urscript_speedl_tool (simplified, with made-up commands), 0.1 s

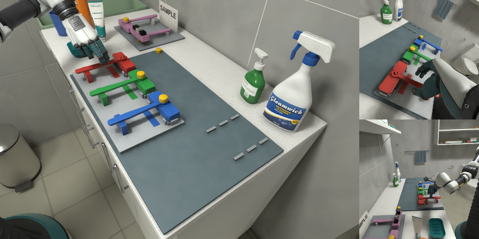R -246 395 670, 20 97 15, 58 0 -81, 34, tips 15 22 125, 24 72 126, 6 72 125, -10 40 66, -22 39 59. Base. Camera 485, 3 71 70, 100 -4 0

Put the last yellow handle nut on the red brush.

speedl(in_tool([0.066, 0.016, 0.003, 0.25, -0.13, -1.05]), a=5)
rq_move(164)
set_thumb([0.000, 0.000, 0.000])
set_index([0.000, 0.000, 0.000])
set_middle([0.000, 0.000, 0.000])
set_ring([0.000, 0.000, 0.000])
set_little([0.000, 0.000, 0.000])
set_base([0.000, 0.000, 0.00])
